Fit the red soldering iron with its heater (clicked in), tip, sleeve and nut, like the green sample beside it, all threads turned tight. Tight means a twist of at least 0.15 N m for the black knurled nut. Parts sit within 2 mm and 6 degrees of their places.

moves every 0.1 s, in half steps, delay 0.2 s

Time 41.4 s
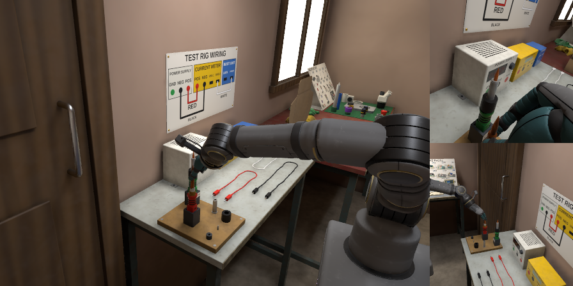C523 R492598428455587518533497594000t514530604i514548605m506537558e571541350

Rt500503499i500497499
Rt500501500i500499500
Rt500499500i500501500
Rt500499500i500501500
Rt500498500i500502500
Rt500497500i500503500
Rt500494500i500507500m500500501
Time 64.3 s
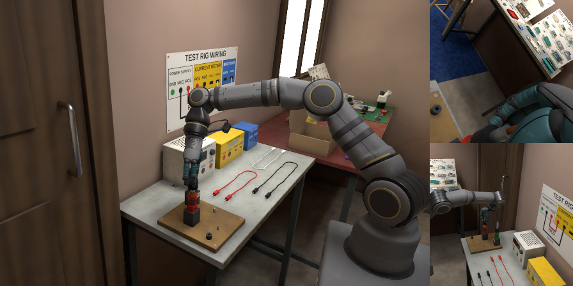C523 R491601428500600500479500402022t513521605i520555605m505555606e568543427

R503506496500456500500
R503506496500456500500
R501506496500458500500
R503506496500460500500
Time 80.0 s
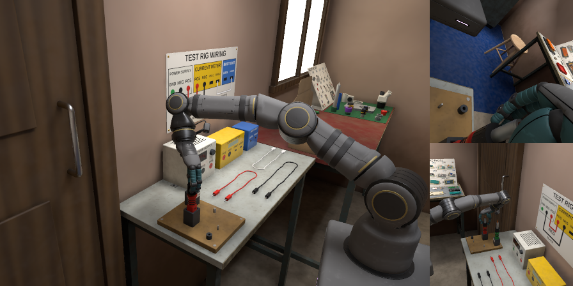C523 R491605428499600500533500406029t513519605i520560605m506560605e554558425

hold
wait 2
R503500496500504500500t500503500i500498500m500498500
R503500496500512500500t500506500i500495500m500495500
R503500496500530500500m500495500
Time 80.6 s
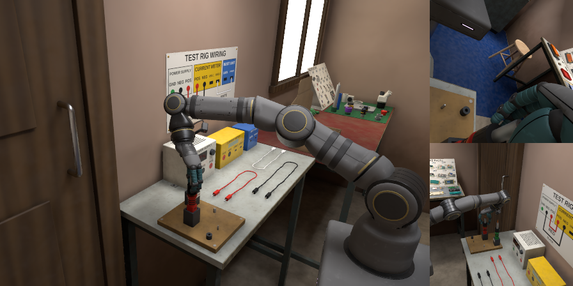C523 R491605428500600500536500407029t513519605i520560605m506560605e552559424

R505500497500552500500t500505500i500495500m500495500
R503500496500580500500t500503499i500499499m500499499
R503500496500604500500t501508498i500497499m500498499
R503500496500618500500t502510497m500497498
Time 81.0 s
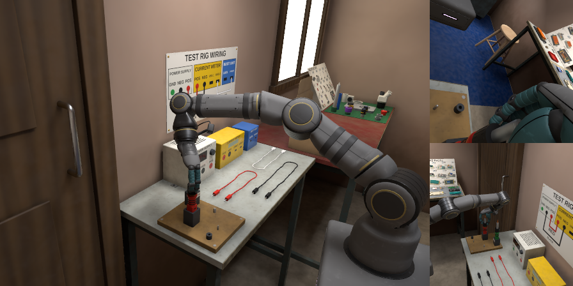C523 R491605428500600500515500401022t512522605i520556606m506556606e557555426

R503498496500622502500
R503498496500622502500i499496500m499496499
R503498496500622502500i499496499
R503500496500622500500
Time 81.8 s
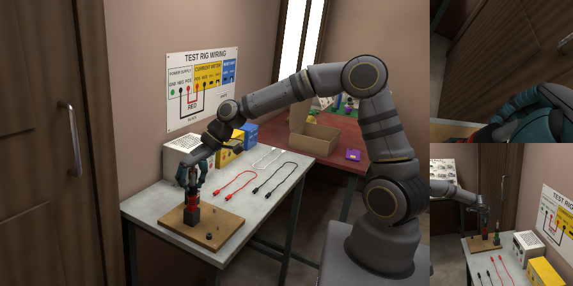C523 R491605428501600500403501476021t512523604i520556605m505556605e582526413

R501500496502588502500
R501498496502584502500
R501500496502586500500
R501498496502592500500
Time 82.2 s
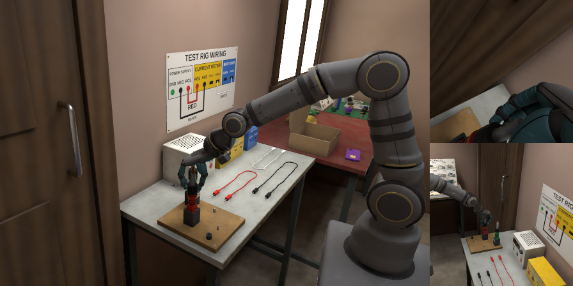C523 R491605428500600500406501535021t512523604i520557605m505556605e583522399

R498498498502600500500
R500498498504610501500
R500500500504618499500
R500498498504622499500
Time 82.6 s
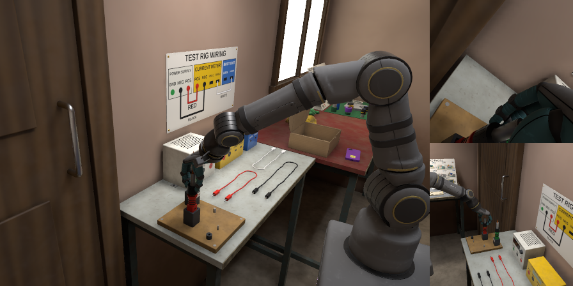C523 R491605428500600499440501580021t512523604i520557605m505556605e579522391

R500498498502622498500
R500498498502622500500
R500500498502622500500
R500500498502622500500
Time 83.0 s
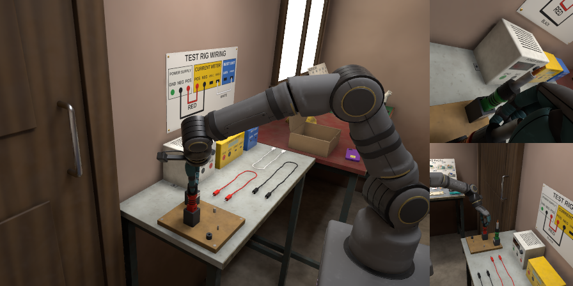C523 R491605428500600500512500599021t513523604i520556605m505556605e566529387

R503500496500616498500
R503500496500596498500
R503500496500570498500
R503500496500540500500
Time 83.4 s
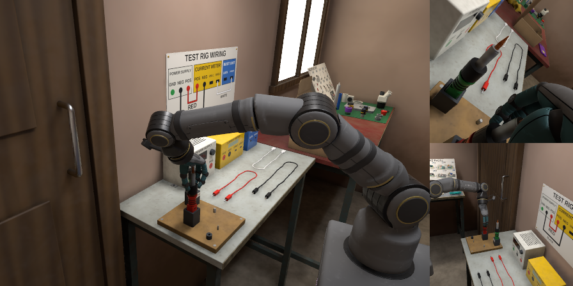C523 R491605428500600500576500565021t512523604i520556605m505556605e550544388

hold
hold
hold
R503498496500496500500t502506499i499497499m500497499
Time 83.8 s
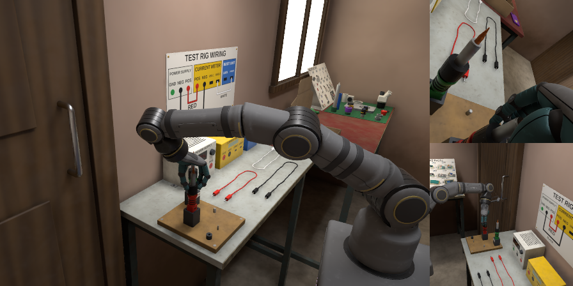C523 R491605428500600500589500545021t512523604i520556605m505556605e545552392

R503498496500488500500t500502500i500499500m500499500
R502498498500466500500t500499500i500501500m500501500
R500500498500440500500t500499500i500502500m500502500
R500500498500408500500t500498500i500502500m500502500
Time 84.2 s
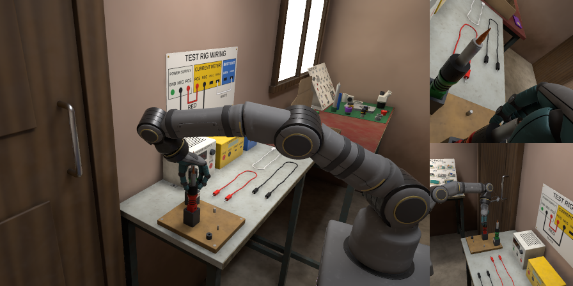C523 R491605428500600500587500549022t512522605i520557605m505556606e545551392

R501500496500386500500t500498500i500502500m500503500
R503498496502372500500m500502500e588410490
R503498496502368500500
R503498496502368500500m500501500
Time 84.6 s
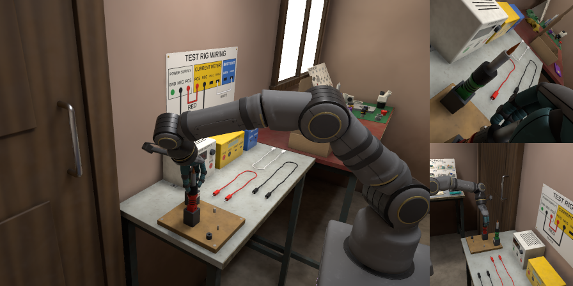C523 R491605428500600500546500589027t512520605i520559605m505559606e554540386

R501500496500368500500
R501500496500370500500
R503500496498374500500
R503498496500388502500
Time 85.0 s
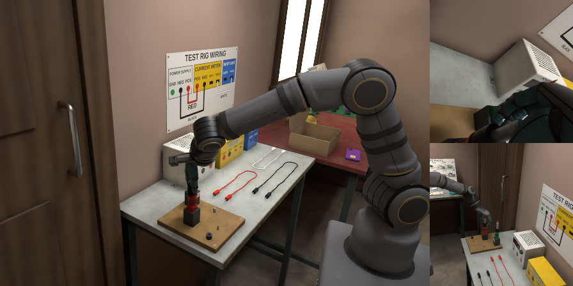C523 R491605428501600500466500594028t512519605i520560605m505560606e571526388

R502498498500404502500
R500498500500416502500
R500498500500420502500
R500498500500418502500
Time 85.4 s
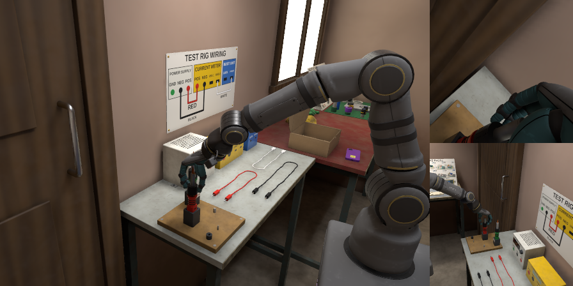C523 R491606428501600500414501551029t512519605i520560605m505560606e581522394

R498498500498418502500
R498498498498410502500
R498496498496392501500
R498496498498378502500
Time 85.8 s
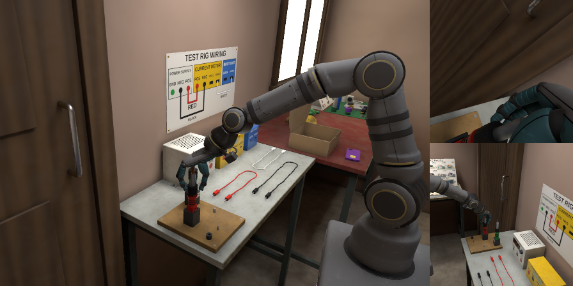C523 R491606428501600501400501502029t512519605i520560605m505560606e583522403

R498496500496370501500
R500498500498368502500
R502498500498366500500
R502500498498366500500
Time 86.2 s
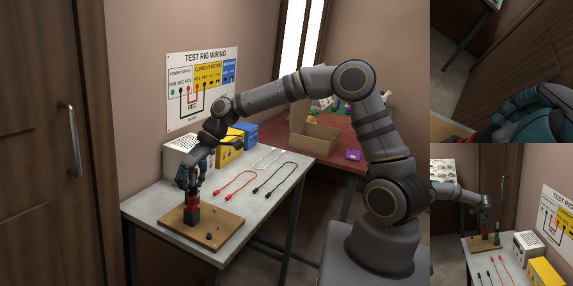C523 R491605428500600501425501433029t512519605i520560605m505560606e579530418

R502500498498368498500
R502502498498380498500
R504502499501406496500
R505502497501438496500
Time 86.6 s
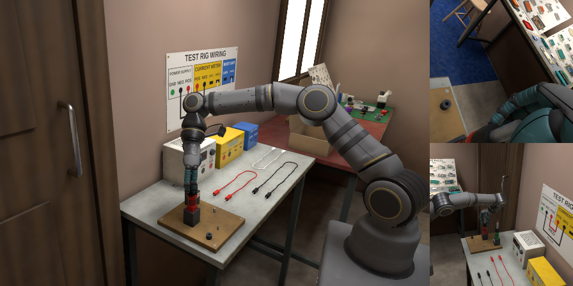C523 R491605428499600501499501400029t512519605i520560605m505560606e565547428

R505500497500468498500
R505500497
hold
hold
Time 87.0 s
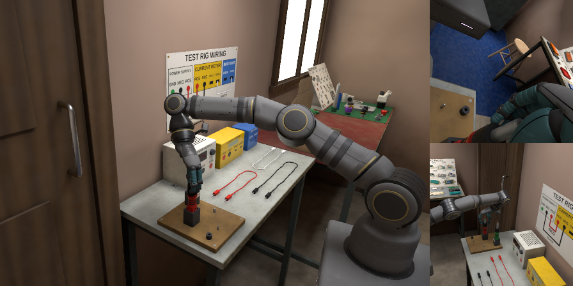C523 R491605428500600500536500407029t512519605i520560605m505560606e553559424

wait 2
R503500496500504500500t500503500i500498500m501497500
R503500496500512500500t500506500i500495500m501494500
R503500496500530500500
R503500496500552500500t501500500i500495500
R503500496500580500500t501503499i500499500m499498499
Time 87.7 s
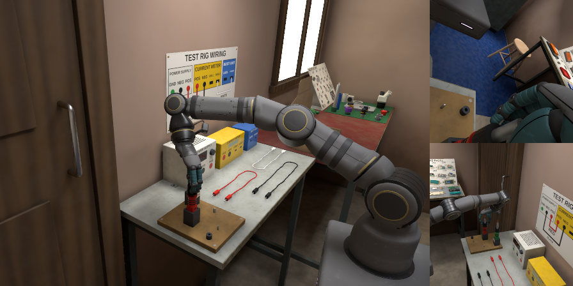C523 R491605428500600500534500406024t512521605i520558605m506558606e553558424

R503498496500604500500t501508498i500498499m499496498
R502498498500618502500t501511497
R502498498500622502500i499497499m500496499
R503498496500622502500i499496499
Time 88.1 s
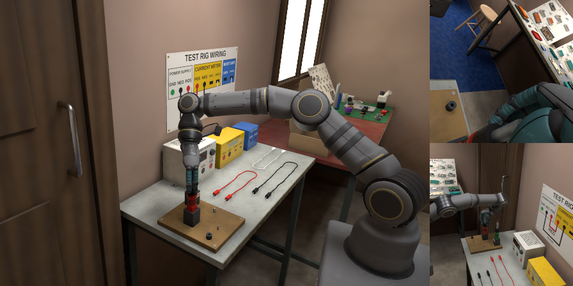C523 R491605428500600500491500400022t512522605i520556605m505556605e564548428

R503498496500622500500t502508498
R502498498500622500500
R502500498500622500500
R502500498502614502500
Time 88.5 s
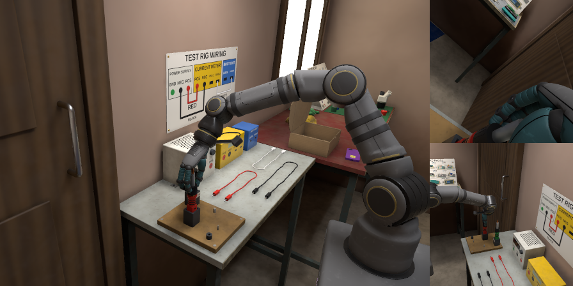C523 R491605428500600500425500434021t512523604i520556605m505556606e578532421

R503500496502606500500
R501500496502596500500
R501498496502588500500
R501498496502584502500
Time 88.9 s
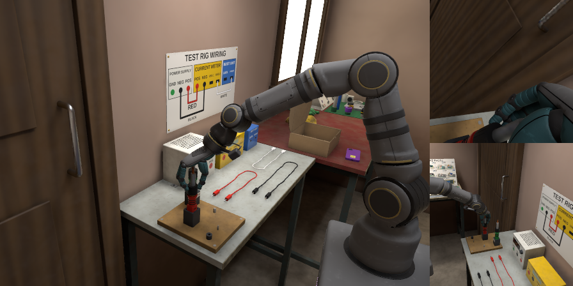C523 R491606428501600500400501501020t513523604i520556605m505556606e583523405

R501498496502586500500
R500498498502592500500
R498498498502600500500
R500498498504610501500
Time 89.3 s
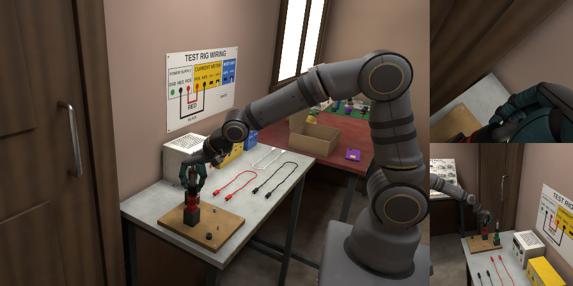C523 R491606428500600499415501552020t513523604i520556605m505556606e582522394

R500498498504616499500
R500498498504620499500
R500498498502622498500
R500500498502622500500
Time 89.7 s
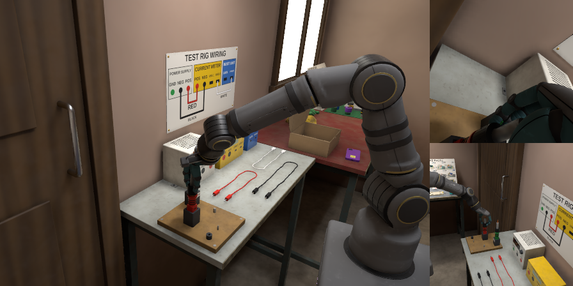C523 R491605428500600499465501594021t513523604i520556605m505556606e573525388

R500500498502622500500
R501500496500620500500
R501500496500616498500
R503500496500594498500
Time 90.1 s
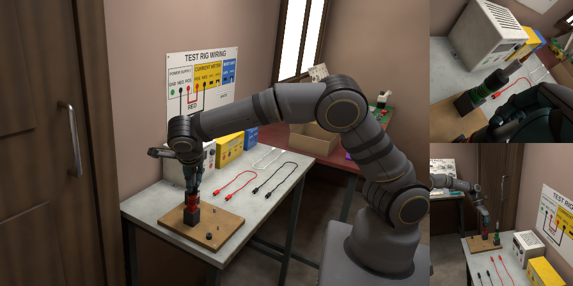C523 R491605428499600500540500592021t513523604i520556605m505556606e558536385

R502500498500570498500
R502500498498538500500
R502500498
hold
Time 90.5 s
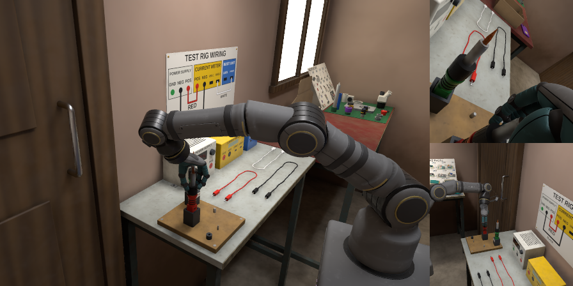C523 R491605428500600501586500552021t513523604i520556605m505556606e546550390

hold
Rt501508498
R502500498502496500500t500504499i500498499m500498499
R502498498502490500500t500499500i500501500m500501500
R503498496500466500500
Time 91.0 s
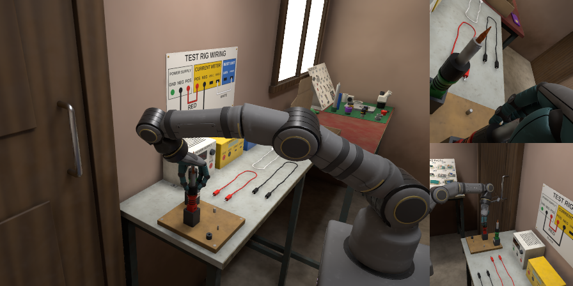C523 R491605428500600500589500546021t513523604i520556605m505556606e545552392

R503498496500442500500t500499500i500502500m500502500
R503500496500412500500t500498500i500502500m500502500
R502498498502394500500t500498500i500503500m500503500
R501498496500382500500t500498500i500502500m500502500
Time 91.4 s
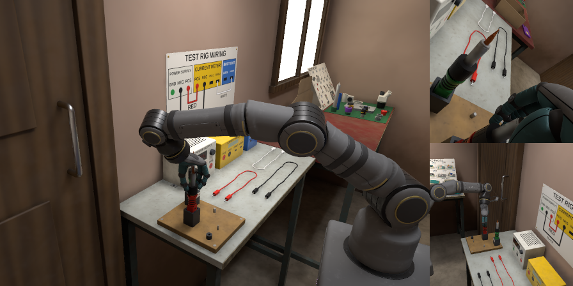C523 R491605428500600500579500561024t512521604i520557605m505557606e547547389

R501498496500378500500
R501500496500378500500m500501500
R503500496500378500500
R503500496500380500500
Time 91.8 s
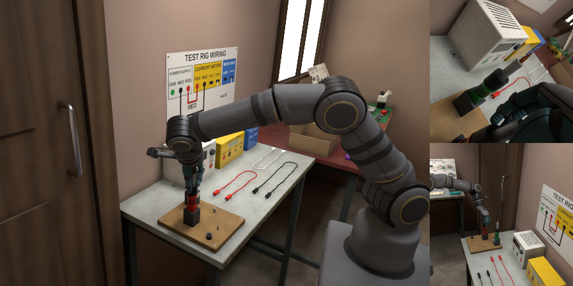C523 R491605428500600500522500598029t512519604i520560605m505560606e561533385

R503498496500382502500
R501498496500392502500
R500498498500402502500
R500500498500412502500
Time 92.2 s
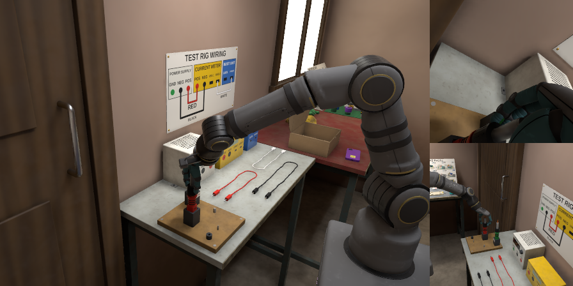C523 R491606428501600500448501586029t512519604i520560605m505560606e575524389

R502500500500418502500
R502498500500420502500
R500498500500416500500
R498498500498404500500
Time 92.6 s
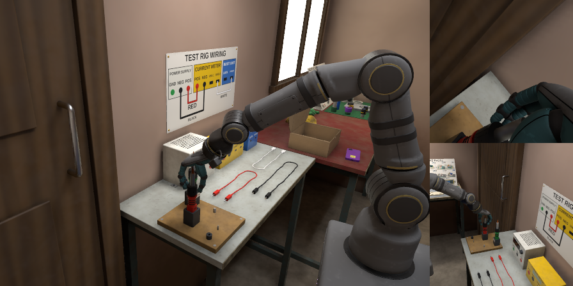C523 R491606428501600501410500543029t512519604i520560605m505560606e582522395

R496496497496392501500
R496496499496384501500
R498496498496380501500e468558604
R500496498496380501500
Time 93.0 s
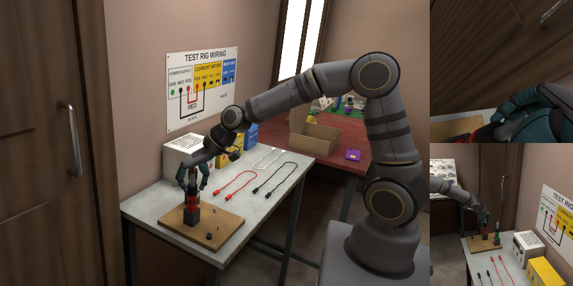C523 R491606428501600502401502486029t512519604i520560605m505560606e582524407

R502498500496380499500
R502498500496380499500
R500500498498378500500
R502500498498378498500
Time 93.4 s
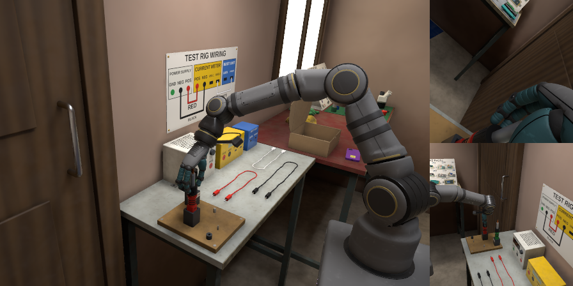C523 R491605428500600501437501422029t512519604i520560605m505560606e576534423

R502502498500384498500
R505502497500406498500
R505502497500432498500
R505500497500462498500
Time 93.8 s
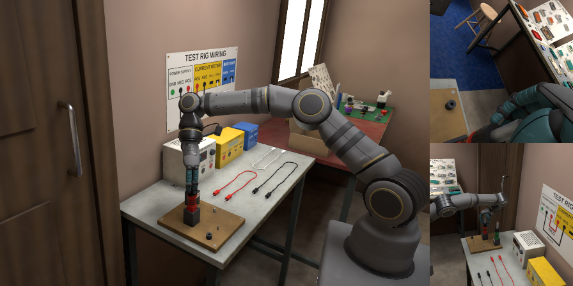C523 R491605428499600501508501400029t512519604i520560605m505560606e560551427

hold
R505500497500496498500
hold
hold
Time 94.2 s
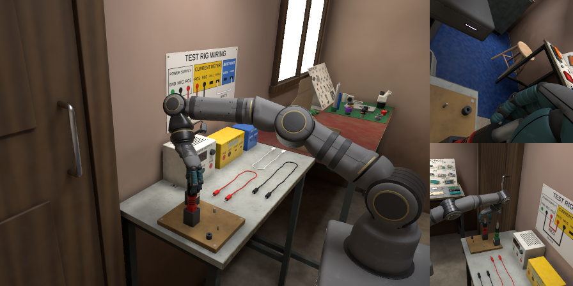C523 R491605428499600500539501408029t512519604i520560605m505560606e552560423

R503500496500504500500t500503500i500497500m500496499
R503500496500512500500t500505500i500496500m500494499
R503500496500530500500i500496500
R503500496500552500500t500504500i500496500m500498500
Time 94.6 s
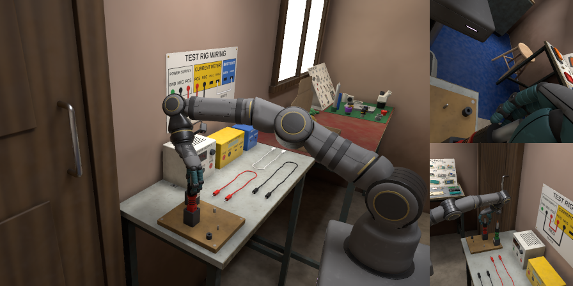C523 R491605428500600500539500408028t512519604i520559605m505560606e552560423

R503498496500582500500t500501500i499500500
R503498496500604502500t501505499i499499500m500497499
R503498496500618502500t502508498i499497499m500496498
R503500496500622502500
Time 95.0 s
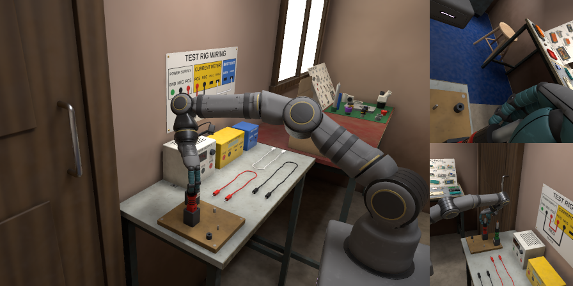C523 R491606428500600500511500401023t512521605i520556605m505557605e559553427

R503500496500622500500t502508498i500496499m500496499
R503498496500622500500t502508498
R502498498500622502500
R502500498500622502500
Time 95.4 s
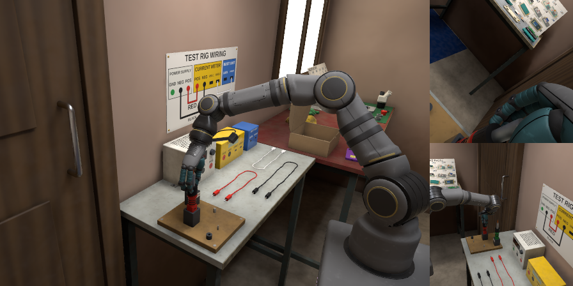C523 R491606428500600501441501419021t512522604i520556605m505556605e575536425

R502500498500616500500
R503500496500608500500
R503500496502598500500
R501500496502590502500
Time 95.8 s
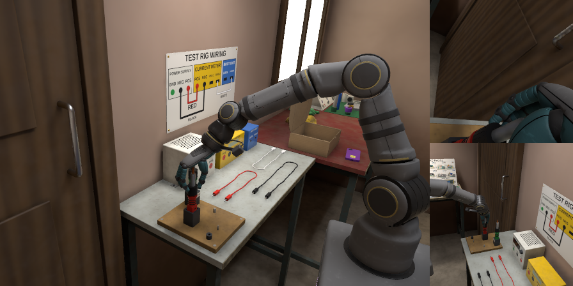C523 R491606428501600500402501481021t512523604i521556605m506556605e583525410

R501500496502584502500
R501500494502586500500
R501500496502590500500
R498498498502598500500
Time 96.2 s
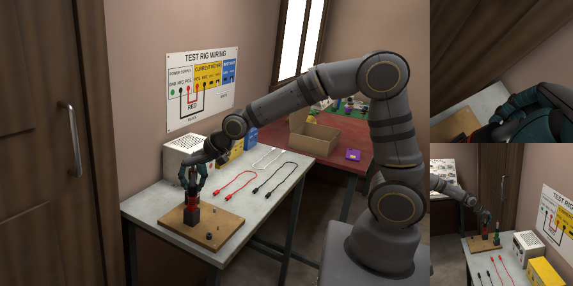C523 R491606428500600499408501539021t512523604i521556605m506556605e582522397

R498498498504608501500
R498498498504616499500
R500500498504620499500
R500500498502622500500
